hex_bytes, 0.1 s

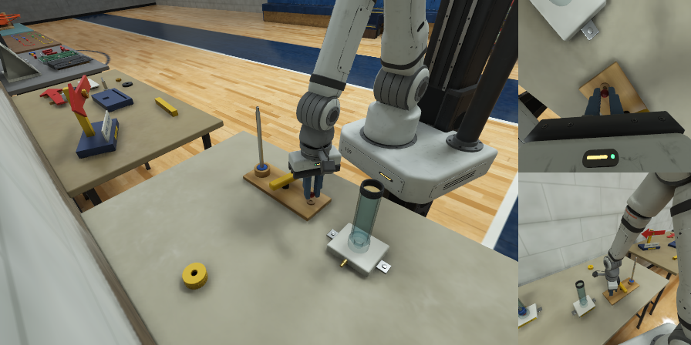R 101 472 513, -1 100 0, -98 -1 -20, 15. Base. Camera 519, -4 61 79, 100 7 0

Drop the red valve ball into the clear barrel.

84D7EA70A800800800E4C800800800
